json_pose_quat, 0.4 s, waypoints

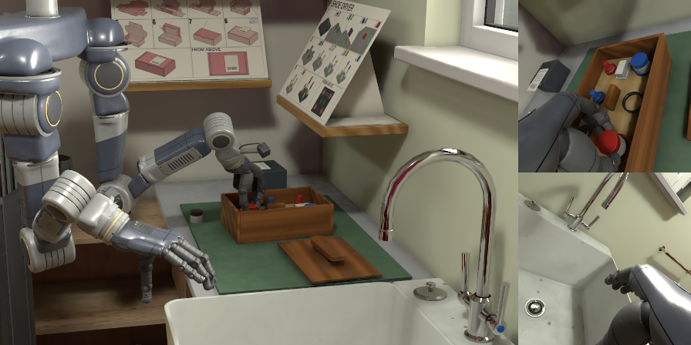R 384 -327 991, 34 -1 -94, 94 1 34, 96, tips 15 -12 123, 21 106 124, 4 106 125, -13 107 122, -28 104 102. L 397 329 929, 2 0 -100, -34 -94 0, 26, tips 15 -24 124, 24 -65 125, 6 -64 125, -10 -42 56, -22 -41 51. Base. Camera 721 -1601 1557, -15 95 -27, 99 16 1
{"right": {"position": [0.384, -0.327, 0.991], "rotation": [0.126, 0.694, 0.699, 0.121], "gripper": 0.096, "thumb": [0.015, -0.012, 0.123], "index": [0.021, 0.106, 0.124], "middle": [0.004, 0.106, 0.125], "ring": [-0.013, 0.107, 0.122], "little": [-0.028, 0.104, 0.102]}, "left": {"position": [0.397, 0.329, 0.929], "rotation": [0.000, -0.985, 0.172, -0.009], "gripper": 0.026, "thumb": [0.015, -0.024, 0.124], "index": [0.024, -0.065, 0.125], "middle": [0.006, -0.064, 0.125], "ring": [-0.010, -0.042, 0.056], "little": [-0.022, -0.041, 0.051]}, "base": [0.000, 0.000, 0.000]}

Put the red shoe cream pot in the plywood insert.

{"right": {"rotation": [0.124, 0.695, 0.699, 0.118]}, "left": {"position": [0.397, 0.329, 0.917], "rotation": [0.001, -0.985, 0.172, -0.009], "gripper": 0.011, "thumb": [0.016, -0.033, 0.122], "index": [0.023, -0.060, 0.124], "middle": [0.006, -0.059, 0.123], "ring": [-0.010, -0.041, 0.056], "little": [-0.021, -0.040, 0.052]}}
